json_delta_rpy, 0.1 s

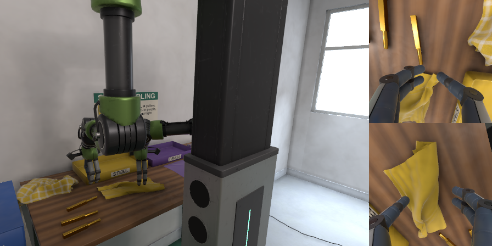R 354 -2 911, 0 0 -100, -91 40 0, 80, tips 0 -49 145, 12 48 146, -12 48 147. L 445 174 917, -9 0 -100, 100 0 -9, 22, tips 0 20 145, 12 -19 146, -12 -19 147. Base. Camera -428 458 1344, 73 -66 -21, -66 -75 4

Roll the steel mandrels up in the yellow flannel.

{"right": {"position": {"x": 0.1, "y": -1.0, "z": -2.7}, "rotation": {"roll": 0.0, "pitch": 0.0, "yaw": -0.8}, "grip": 0.59, "thumb": {"thumb_x": 0.0, "thumb_y": 5.0, "thumb_z": 0.2}, "index": {"index_x": 0.0, "index_y": -3.1, "index_z": 0.0}, "middle": {"middle_x": 0.0, "middle_y": -3.3, "middle_z": -0.2}}}
